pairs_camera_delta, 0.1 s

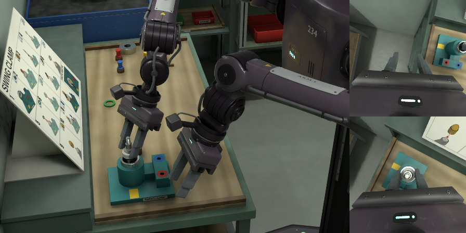R -112 78 1410, -31 90 29, -66 -43 62, 35. L 8 140 1211, -42 81 41, -29 -55 78, 46. Base. Camera 1010, -3 -81 -58

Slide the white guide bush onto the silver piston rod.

R: position x=+0 y=+12 z=+8 rotation rx=+0.1 ry=+0.0 rz=+0.0 grip=+22 | L: position x=+0 y=+0 z=+0 rotation rx=+0.0 ry=+0.0 rz=+0.0 | base forward=+0 left=+0 turn_left=+0.0
